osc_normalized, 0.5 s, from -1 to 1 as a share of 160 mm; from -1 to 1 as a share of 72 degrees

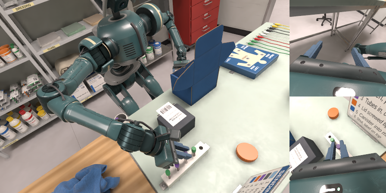R 606 -335 915, 47 48 -74, 71 -70 0, 15. L 266 203 707, 46 -79 -42, -87 -50 0, 94. Base. Camera 723 -526 1414, -56 45 -70, 75 63 -20

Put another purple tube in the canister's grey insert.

[-0.277, -0.018, 0.303, 0.034, -0.017, 0.018, 0.79, 0.000, 0.000, 0.000, 0.000, 0.000, 0.000, -0.71, 0.000, 0.000, 0.000]
